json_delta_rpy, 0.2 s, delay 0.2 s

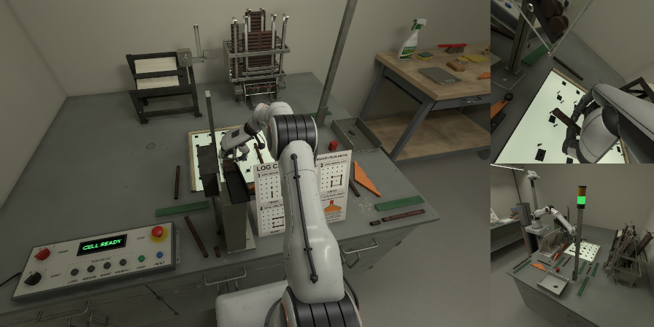R 772 35 845, 9 -4 -100, 20 98 -2, 2, tips 25 50 154, 26 82 156, 9 64 89, -14 61 79, -31 59 72. Base. Head -12 47. Camera 21 140 1641, 67 -14 -73, -21 -98 0

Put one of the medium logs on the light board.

{"arm": {"position": {"x": 0.9, "y": 3.0, "z": -1.7}, "rotation": {"roll": 0.0, "pitch": -1.1, "yaw": 1.9}, "grip": 0.00}}
